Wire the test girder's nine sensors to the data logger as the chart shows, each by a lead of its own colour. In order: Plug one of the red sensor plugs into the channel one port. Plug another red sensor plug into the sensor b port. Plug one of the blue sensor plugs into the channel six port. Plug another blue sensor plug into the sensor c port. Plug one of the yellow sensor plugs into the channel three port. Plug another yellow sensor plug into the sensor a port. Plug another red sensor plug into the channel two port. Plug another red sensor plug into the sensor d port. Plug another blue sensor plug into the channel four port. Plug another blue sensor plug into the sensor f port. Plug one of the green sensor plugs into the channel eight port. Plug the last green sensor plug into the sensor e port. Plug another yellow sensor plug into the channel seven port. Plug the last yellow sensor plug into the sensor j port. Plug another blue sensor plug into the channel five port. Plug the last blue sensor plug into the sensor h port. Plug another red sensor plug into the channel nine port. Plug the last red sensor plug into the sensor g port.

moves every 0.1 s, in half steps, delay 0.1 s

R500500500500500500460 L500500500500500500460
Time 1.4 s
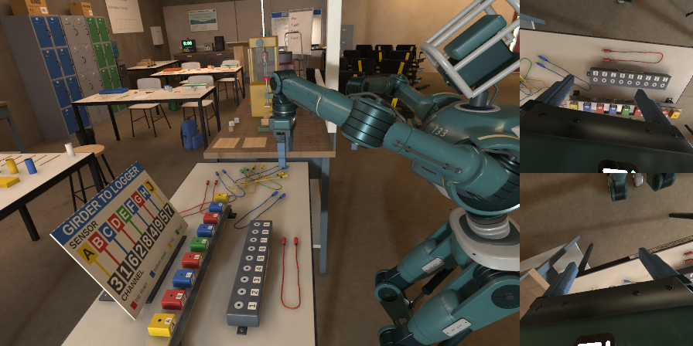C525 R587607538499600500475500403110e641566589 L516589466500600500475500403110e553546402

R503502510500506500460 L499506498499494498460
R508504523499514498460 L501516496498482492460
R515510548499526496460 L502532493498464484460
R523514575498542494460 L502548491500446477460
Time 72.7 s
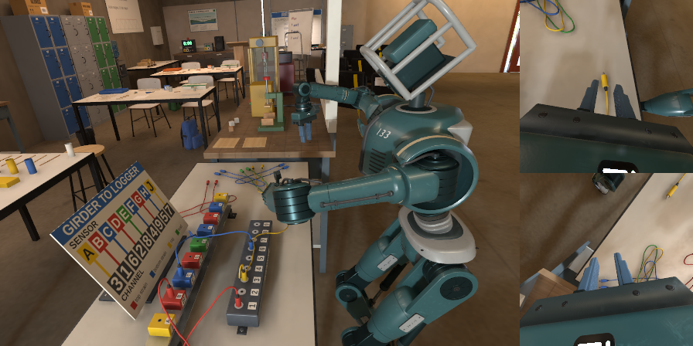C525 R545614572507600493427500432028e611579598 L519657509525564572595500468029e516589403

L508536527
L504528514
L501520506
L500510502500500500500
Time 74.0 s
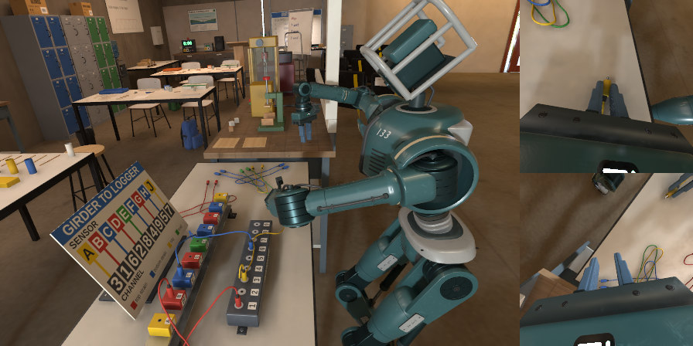C525 R545614572507600493427500432028e611579598 L521665516525564573595500468013e517596410

L499496496
L497478490
L491446479498502500500
L485414466496504501500
L479398452494506503500
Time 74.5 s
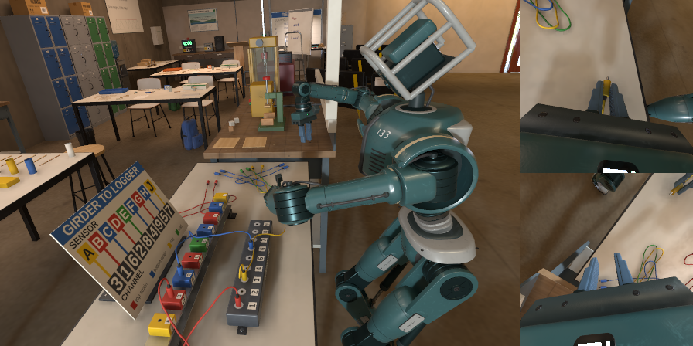C525 R545614573507599493427500432028e611579598 L520660514525565572594500467013e516592407

L472398439489512506500e502414453
L464404430483518506500
L460412425479520509500
L455420419477522511500
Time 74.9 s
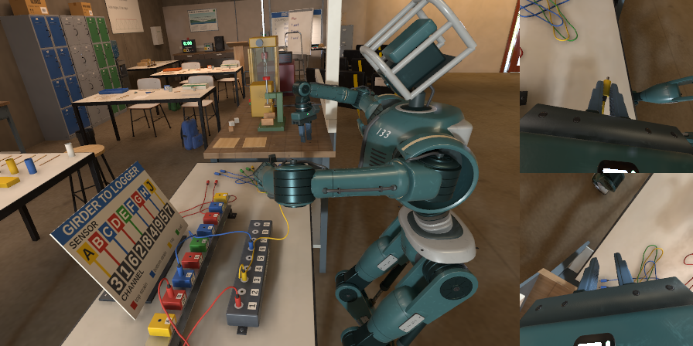C525 R545614572507600493427500432028e611579598 L514638501528571564592500460013e516574397

L452424416476526513500
L447434410474528516500
L445446405472528518500
L442460399472528520500e515456490
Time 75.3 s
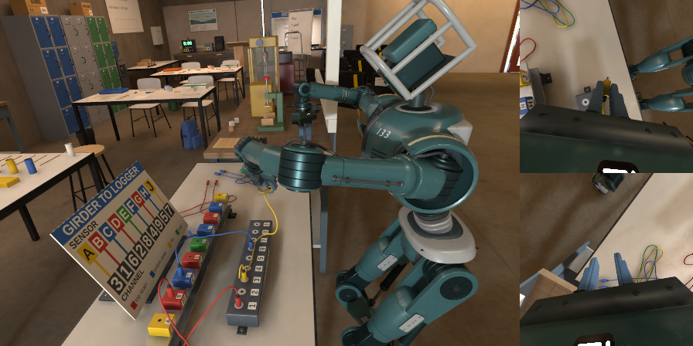C525 R545614572507600493427500432028e611579598 L503621482530584545583501444013e519562391

L439474395473530522500e515462490
L437484393473530524500
L437492391473530528500
L437494389476532530500
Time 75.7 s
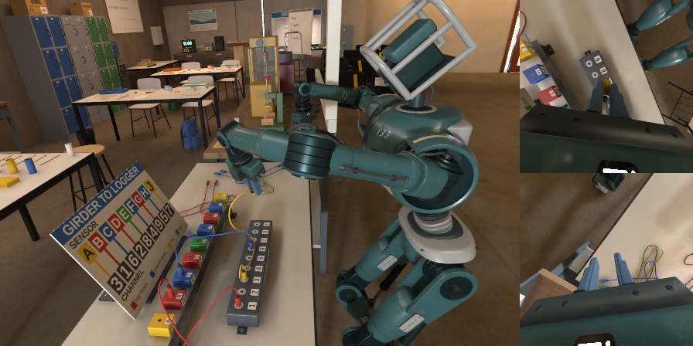C525 R545614573507599493427500432028e611579598 L491614460522595521568500427013e522554388

L437494389478532529500e518484467
L435494392480530529500e521486463
L435494392482530531500e522492455
L435494390482530533500e525496448
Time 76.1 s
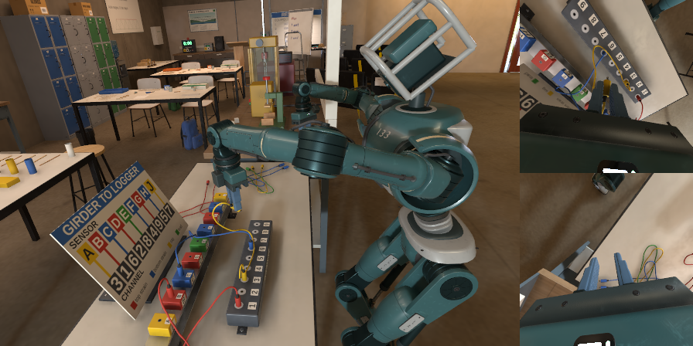C525 R545614572507600493427500432028e611579598 L477613436503600503549501413013e526551380

L437494391484530534500e530500441
L437494393488530534500e534508437
L435492394491530536500e536514437
L435492392493530535500
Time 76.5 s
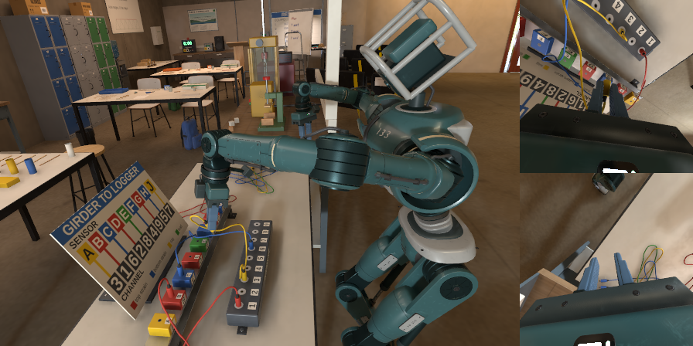C525 R545614573507600493427500432028e611579598 L463612412478597494528500404013e532551368

L435492394495530535500
L437498395495530535500
L437506395497530537500
L443534409500526532500
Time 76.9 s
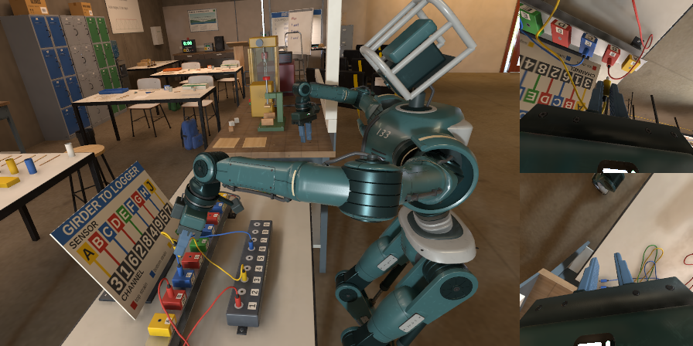C525 R545614572507599493427500432028e611579598 L449610388452588498504500400013e541558354

L456572429501520524500e515548474
L472590455502512516500e502542488
L487586482e497534496
L498562498e492518503
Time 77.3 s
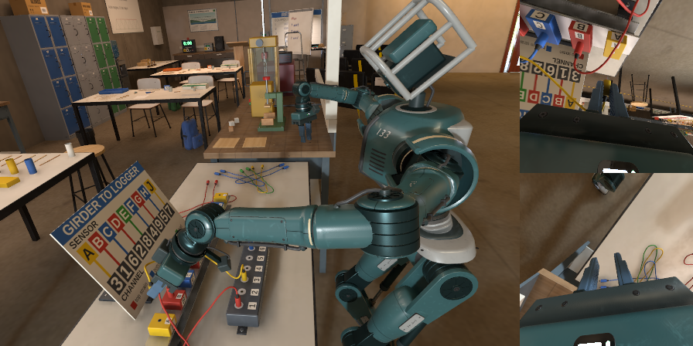C525 R545614572507600493427500432028e611579598 L439624372437577507488500401013e544568347

L500534502500500500500
L500514502
hold
hold
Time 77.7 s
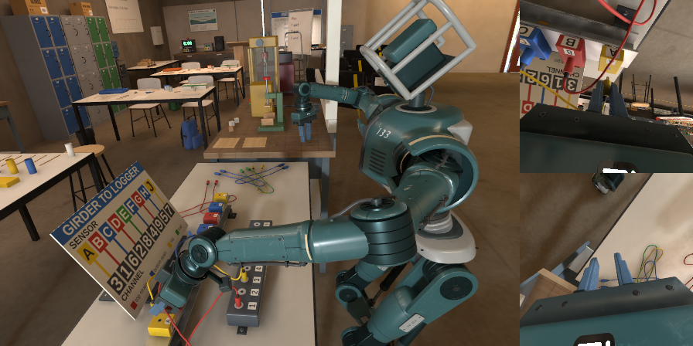C525 R545614572507600493427500432028e611579598 L439633372436577508488500401013e543571348

hold
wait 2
L502510502
L503518504
L502518502
